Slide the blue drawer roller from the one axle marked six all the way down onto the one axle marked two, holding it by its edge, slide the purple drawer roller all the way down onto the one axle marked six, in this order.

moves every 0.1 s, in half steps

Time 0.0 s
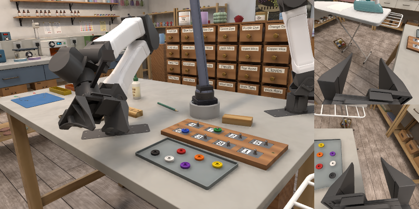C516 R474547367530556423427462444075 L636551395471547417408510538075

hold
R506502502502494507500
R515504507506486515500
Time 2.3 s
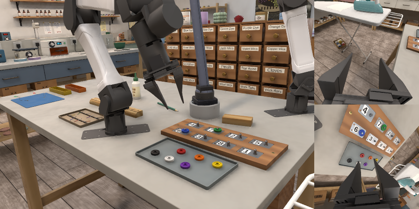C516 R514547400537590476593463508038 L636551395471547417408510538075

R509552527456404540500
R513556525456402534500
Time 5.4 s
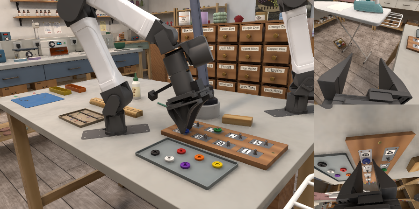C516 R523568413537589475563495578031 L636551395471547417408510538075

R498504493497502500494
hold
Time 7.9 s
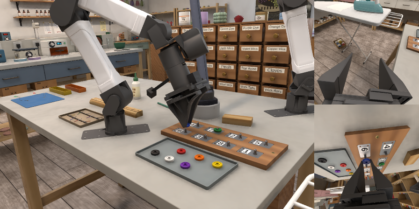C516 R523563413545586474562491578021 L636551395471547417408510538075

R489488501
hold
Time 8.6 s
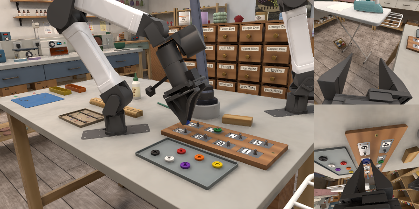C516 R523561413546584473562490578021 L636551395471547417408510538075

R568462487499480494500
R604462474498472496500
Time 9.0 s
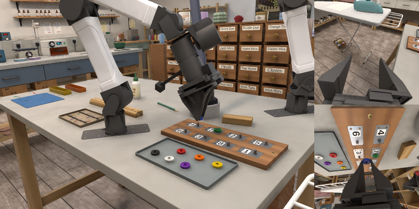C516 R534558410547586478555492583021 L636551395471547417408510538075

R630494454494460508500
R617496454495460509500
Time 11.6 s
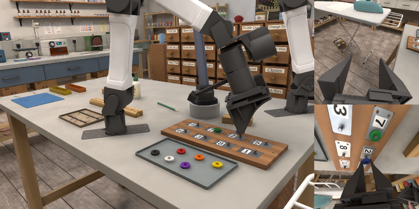C516 R556565400543589485535499594021 L636551395471547417408510538075

R484530498500500513500
R480528502505500514500
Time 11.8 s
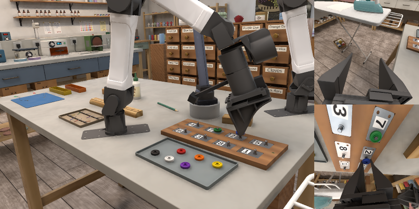C516 R556566400543589485535499594021 L636551395471547417408510538075

R475528509506498515500
R482524501503500512500
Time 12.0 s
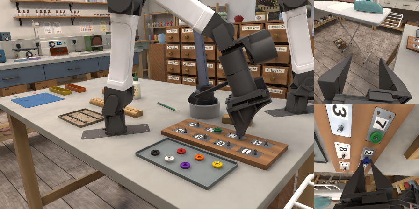C516 R556566400542589485535499594021 L636551395471547417408510538075

R486520495498502509500
R489518491
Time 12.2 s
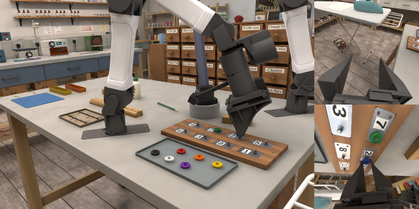C516 R556566400542590485535499594021 L636551395471547417408510538075

R489518491497502508500
hold
hold
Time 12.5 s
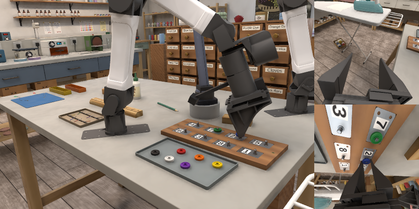C516 R556567400542590485535500594021 L636551395471547417408510538075

hold
R491520498496500505500
R493524502496500502500
R492528504
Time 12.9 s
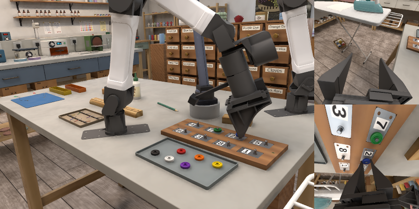C516 R556567401542589485535500594021 L636551395471547417408510538075

R490532503
R487530500
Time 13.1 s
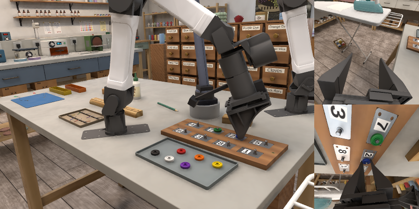C516 R556568401543589485535500594021 L636551395471547417408510538075

R487530500
R486532499498500506500
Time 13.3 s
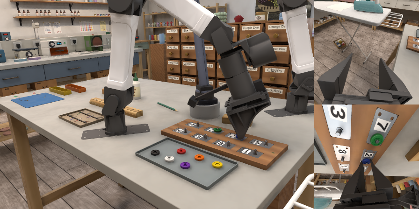C516 R556568401543589484535500594021 L636551395471547417408510538075

hold
hold
R492524501498500506510
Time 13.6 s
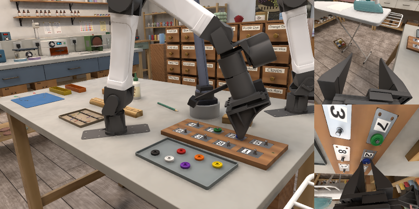C516 R556568401543589484535499594021 L636551395471547417408510538075

R494516501499500504515
R490516503501500506500
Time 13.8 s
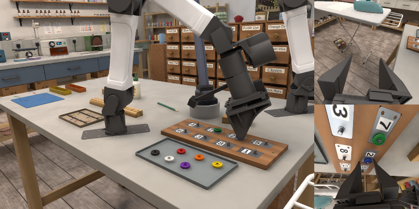C516 R556568400543589483535501594036 L636551395471547417408510538075

R487514510504500508500
R484488511502498507500
R483460509502498504500
R484434505503500500500
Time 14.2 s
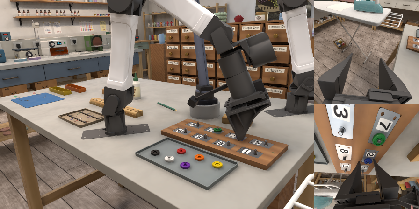C516 R555567400542589483535501594036 L636551395471547417408510538075

R478416496504502495500
R457422474503516492500
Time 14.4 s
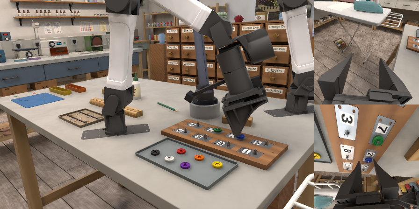C516 R554563400541590483536501593036 L636551395471547417408510538075

R424446451504532495500
R387474430506546499500
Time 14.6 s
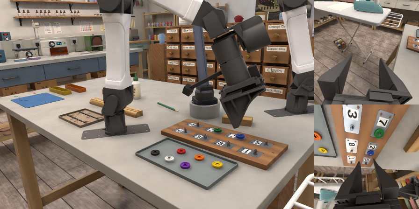C516 R551557396544587480541500591036 L636551395471547417408510538075

R363498419510552503500
R352512420512552507500
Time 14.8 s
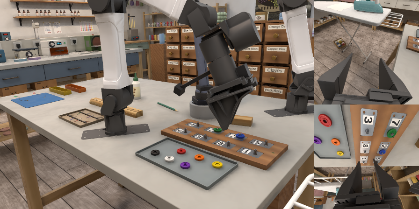C516 R541557389541588476553499585036 L636551395471547417408510538075

R362508423509548505500
R381500425506544499500
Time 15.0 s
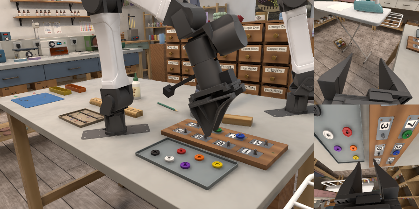C516 R531558382536589472564498577036 L636551395471547417408510538075

R398496429502540497500
R421500436498534493500
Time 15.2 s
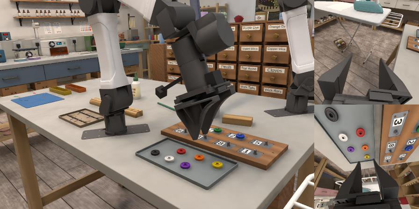C516 R524557376534588467572498569036 L636551395471547417408510538075

R441508442496528492500
R461528462499516494500
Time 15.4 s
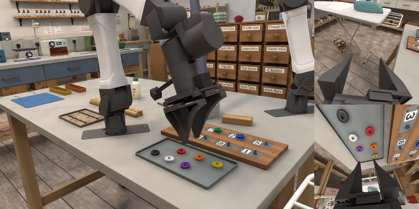C516 R518558372531588465578498563036 L636551395471547417408510538075

R480544480501508496500
R495544491502502497500
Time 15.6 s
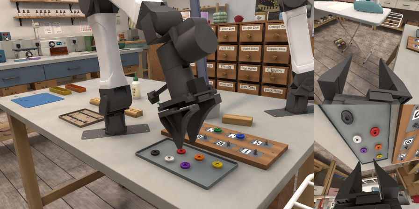C516 R517560371531588464579497561036 L636551395471547417408510538075

R501540498503498500500
R503534500
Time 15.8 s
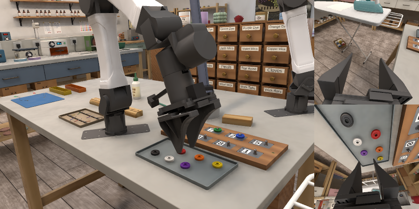C516 R516563371530588464579497561036 L636551395471547417408510538075

R501524498
hold
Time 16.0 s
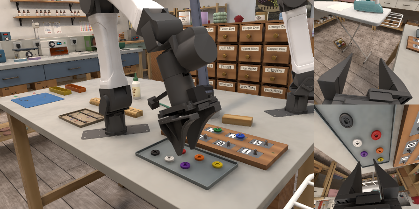C516 R517564371530588464579497561036 L636551395471547417408510538075

R500514500
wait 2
R496520492499504502500
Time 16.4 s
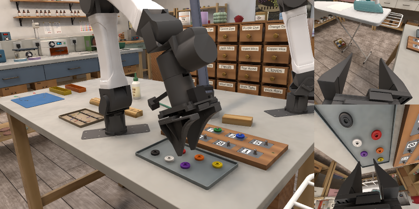C516 R517564371531588464579497561036 L636551395471547417408510538075

R492526484498508503500
R492536481498510503500
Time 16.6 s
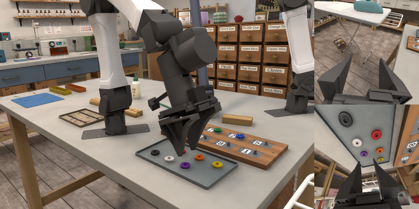C516 R517564370531588464579497561036 L636551395471547417408510538075

R489542481499510504500
R489542484
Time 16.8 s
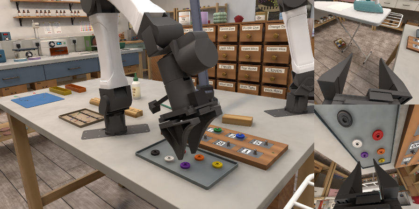C516 R517566369530588463580498560036 L636551395471547417408510538075

R491538488499508504500
R495532491500506503500
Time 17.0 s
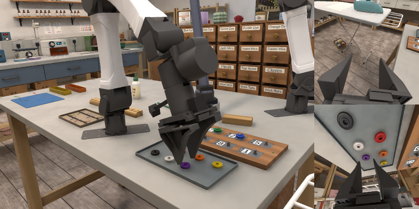C516 R516568369528589464581499559036 L636551395471547417408510538075

R493526492500506503500
hold
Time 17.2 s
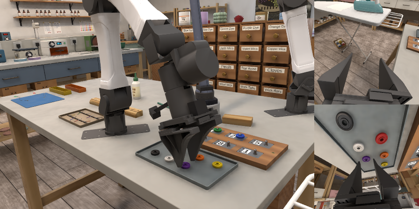C516 R516570369528589463581499559036 L636551395471547417408510538075

hold
R492516497
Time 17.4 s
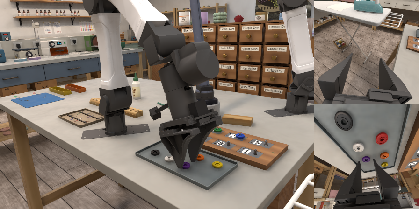C516 R516570368528589463581499559036 L636551395471547417408510538075

hold
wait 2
R484520508505504506495
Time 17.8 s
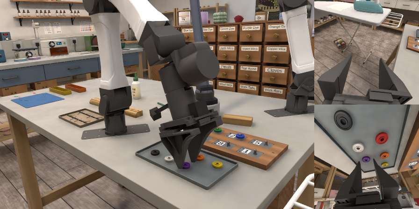C516 R517570368528589463581499559036 L636551395471547417408510538075

R479522514510504510490
R481522511508504509500
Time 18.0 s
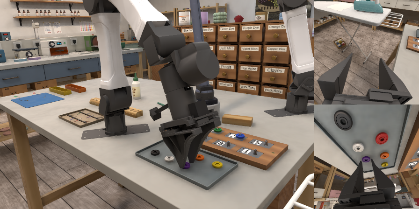C516 R517570368528589463581499559026 L636551395471547417408510538075

R487520507505504506489
R489516504
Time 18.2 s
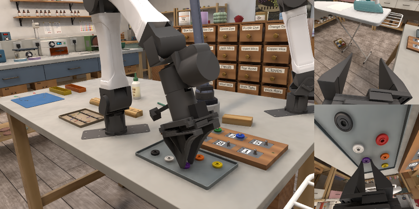C516 R516571369528589464581499559021 L636551395471547417408510538075

hold
hold
R487490507
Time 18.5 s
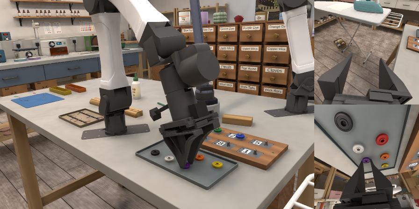C516 R516571369528589464581499559021 L636551395471547417408510538075

R484464511504502505490
R485438509502504504500
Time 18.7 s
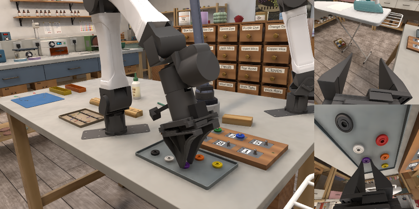C516 R516570369527590465581499559021 L636551395471547417408510538075

R490416510502504501500
R498416529497502498500
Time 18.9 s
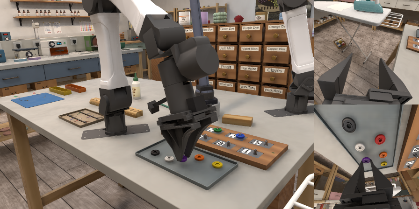C516 R515565370527590466581499559021 L636551395471547417408510538075

R500438558498498499500
R496470606502490501500
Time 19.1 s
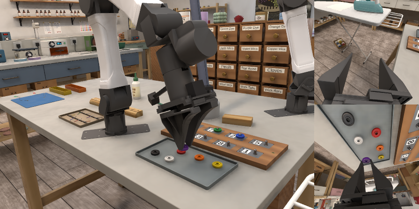C516 R517559372529588463580498560021 L636551395471547417408510538075

R495494643506484502500
R492512663508482503500
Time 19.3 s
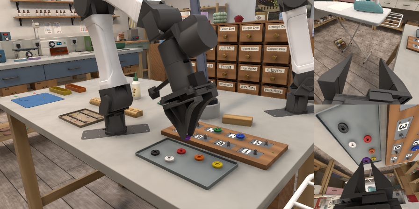C516 R519558382533588465576497565021 L636551395471547417408510538075

R487518663508482503500
R493512646506484499500
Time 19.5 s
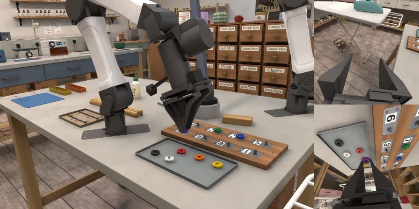C516 R520559394536588470571496571021 L636551395471547417408510538075

R496510626502486497500
R499510606502488494500
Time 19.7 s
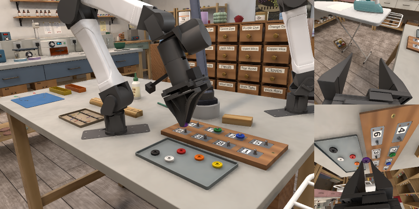C516 R521558404540588472566494575021 L636551395471547417408510538075

R501512587502490494500
R505522559501496496500
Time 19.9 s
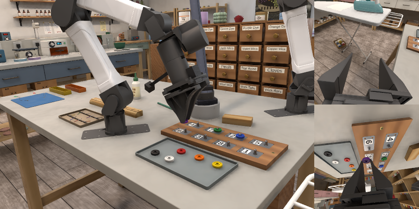C516 R522559411543587475562492578021 L636551395471547417408510538075

R505532532
R506534512
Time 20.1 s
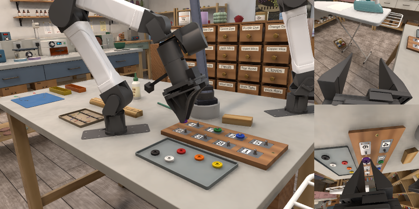C516 R522560414543587476561491579021 L636551395471547417408510538075

R506530499
R505524491496506499500
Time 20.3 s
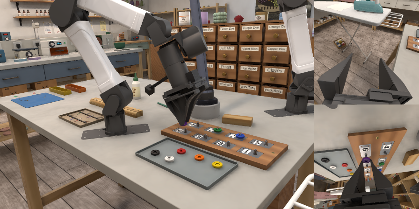C516 R522562414542587476562492578021 L636551395471547417408510538075

R503516487496504499500
R501512486
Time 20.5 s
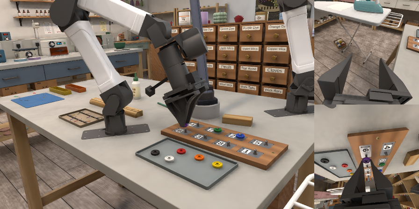C516 R522563413542587475563492578021 L636551395471547417408510538075

hold
hold
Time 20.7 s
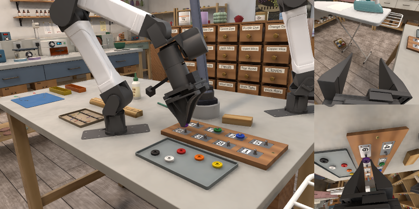C516 R522563413543587475563491577021 L636551395471547417408510538075

hold
R502510491496498502500
R506510495497496500500
